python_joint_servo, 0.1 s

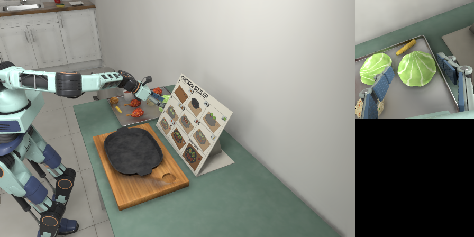R joints 31 84 71 102 -142 49 -97, 713 194 60, 75 21 -63, 27 -96 0, 97. Torso joints 403. Base. Camera 697 -1159 807, 6 85 -53, 100 -7 -1
arm.servo_j([0.549, 1.466, 1.239, 1.773, -2.486, 0.859, -1.693])
arm.gripper.move(0.097)
torso.move(0.403)
base.move(0.000, 0.000, 0.000)

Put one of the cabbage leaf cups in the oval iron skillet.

arm.servo_j([0.538, 1.481, 1.227, 1.747, -2.507, 0.840, -1.696])
